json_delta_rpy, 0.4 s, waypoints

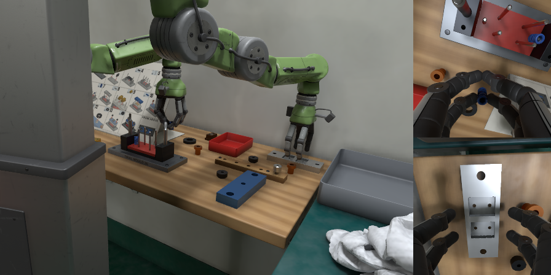R 476 -510 49, 0 0 -100, -94 35 0, 70, tips 18 -43 147, 18 43 147, -18 43 147, -18 -43 146. L 441 -96 96, 1 0 -100, 7 100 0, 0, tips 18 6 146, 18 -7 146, -18 -13 147, -18 14 147. Base. Camera -512 -383 388, 93 16 -32, 19 -98 7

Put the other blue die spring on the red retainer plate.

{"right": {"position": {"x": -0.1, "y": 0.1, "z": 0.1}, "thumb": {"thumb_x": 0.0, "thumb_y": -0.1, "thumb_z": 0.0}, "index": {"index_x": 0.0, "index_y": 0.3, "index_z": 0.0}, "middle": {"middle_x": 0.0, "middle_y": -0.1, "middle_z": 0.1}, "ring": {"ring_x": 0.0, "ring_y": -0.1, "ring_z": -0.2}}, "left": {"position": {"x": -19.7, "y": 6.4, "z": 15.7}, "rotation": {"roll": 0.2, "pitch": 0.3, "yaw": -27.2}, "thumb": {"thumb_x": 0.0, "thumb_y": -2.4, "thumb_z": -1.1}, "index": {"index_x": 0.0, "index_y": 4.5, "index_z": -1.7}, "middle": {"middle_x": 0.0, "middle_y": 6.6, "middle_z": -2.2}, "ring": {"ring_x": 0.0, "ring_y": -6.5, "ring_z": -2.1}}, "base": {"forward": -0.1, "left": 0.0, "turn_left": 0.0}}
